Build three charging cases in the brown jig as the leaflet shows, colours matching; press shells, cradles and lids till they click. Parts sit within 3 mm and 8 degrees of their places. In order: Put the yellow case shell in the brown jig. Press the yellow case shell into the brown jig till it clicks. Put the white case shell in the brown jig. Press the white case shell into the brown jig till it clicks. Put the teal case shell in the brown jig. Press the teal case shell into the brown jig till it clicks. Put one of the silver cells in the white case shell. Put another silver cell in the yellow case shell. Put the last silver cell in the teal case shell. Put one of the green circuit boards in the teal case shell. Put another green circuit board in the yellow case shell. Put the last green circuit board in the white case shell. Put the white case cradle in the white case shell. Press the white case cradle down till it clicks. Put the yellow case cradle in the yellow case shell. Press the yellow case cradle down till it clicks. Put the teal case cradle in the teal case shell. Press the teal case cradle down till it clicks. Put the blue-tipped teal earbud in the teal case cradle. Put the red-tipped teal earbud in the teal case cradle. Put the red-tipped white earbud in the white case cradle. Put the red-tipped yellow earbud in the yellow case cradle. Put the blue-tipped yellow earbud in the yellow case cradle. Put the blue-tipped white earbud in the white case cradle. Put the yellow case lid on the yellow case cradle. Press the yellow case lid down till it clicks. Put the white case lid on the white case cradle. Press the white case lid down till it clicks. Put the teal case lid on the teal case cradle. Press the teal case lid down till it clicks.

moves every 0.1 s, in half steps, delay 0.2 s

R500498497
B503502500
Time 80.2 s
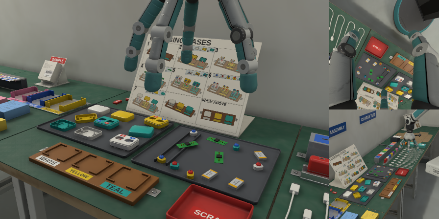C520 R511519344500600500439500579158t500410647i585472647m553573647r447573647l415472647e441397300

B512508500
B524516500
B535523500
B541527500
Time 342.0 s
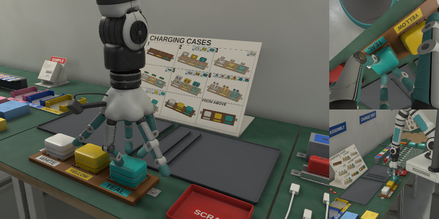C520 R483574382500600500552500586033t500475645i611464631m515520646r486519645l388463630e464413361

R500508497
R500514497
R498518499
R498522496
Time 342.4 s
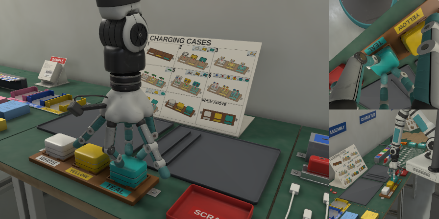C520 R483575382500600500552500586036t500473647i611464630m516520646r485521646l388464630e465415362

R497528495m501503502
R497528495r499504502
R497524492t500500499m502507503r498507503
R497506492m502508504r498508504
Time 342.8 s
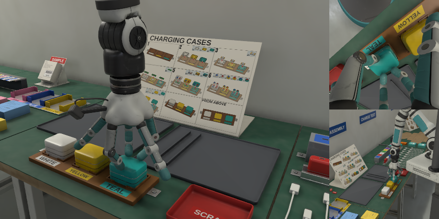C520 R484576383502600501552498586036t500471647i612464630m516518644r484518644l388464630e466415363

R497488495m502509504r498509504
R500486497m503508504r497508504
R500492497m502504501r498503501
Rm500498499r500498499
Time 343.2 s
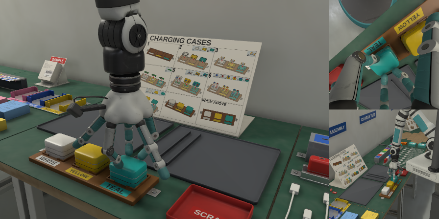C520 R483574382501600500552500586045t500471646i612464630m517526648r483526648l388464630e464414361

Rr501496499
R500496497t500498501m501499499r500499499
R500482497t500494500m503503499r497503499
R500464497t500491500m505506499r495506499
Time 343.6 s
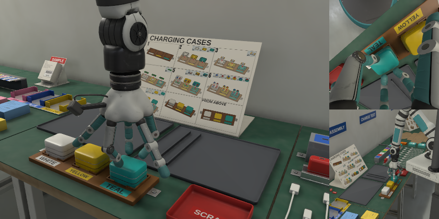C520 R483574382500600500552500586044t500471646i612464630m518525647r482524647l388464630e464414361

R500442497t500489500m506508500r494509500
R500424497t500489500m507509500r493509500
R500416497t500489500m507509500r493510500
R500418497t500489500m507509500r493510500
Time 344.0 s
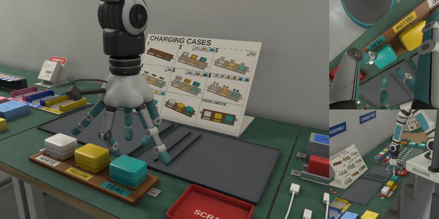C520 R483563382501600500552500586066t500458647i612464630m524533646r476533647l388464630e458406353

R500436497t500492500m505507500
R501456498
R501478498
Rr499501500
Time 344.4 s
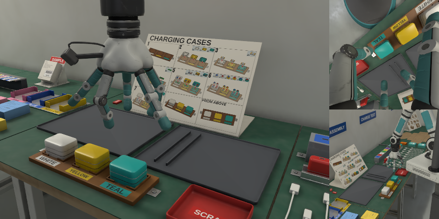C520 R483549382500600500551500586088t500448646i612464630m530542646r470542647l388464630e449399343

hold
hold
R500498497
hold
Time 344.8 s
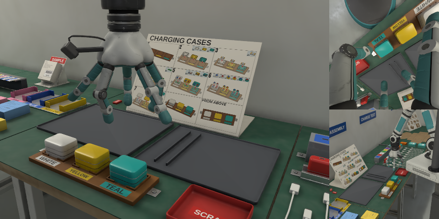C520 R483548382500600500552500586089t500447646i612464630m531542646r469543647l388464630e448398342

hold
hold
hold
hold
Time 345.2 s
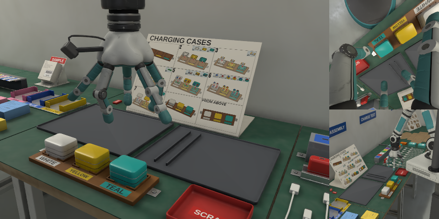C520 R483548382500600500552500586089t500447646i612464630m531542646r469543647l388464630e448398342

hold
hold
hold
hold
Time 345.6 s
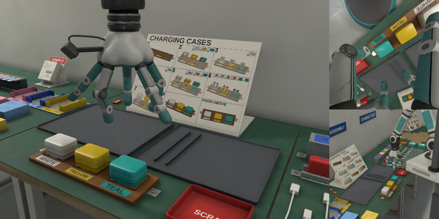C520 R483548382500600500552500586089t500447646i612464630m531542646r469543647l388464630e448398342

done
